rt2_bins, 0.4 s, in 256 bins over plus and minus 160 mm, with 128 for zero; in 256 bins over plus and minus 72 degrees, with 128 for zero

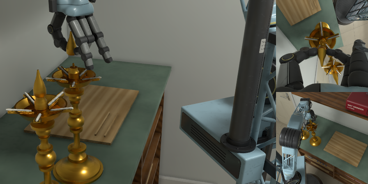R 290 530 403, 0 0 -100, -90 -44 0, 23, tips 0 -25 157, 30 108 171, 0 21 160, -30 97 176. Base. Camera -689 796 756, 81 -39 -43, -42 -91 3

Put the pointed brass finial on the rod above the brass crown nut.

0 126 126 114 128 128 128 241 128 128 128 128 128 128 128 128 128 128 128 128 128 128 128
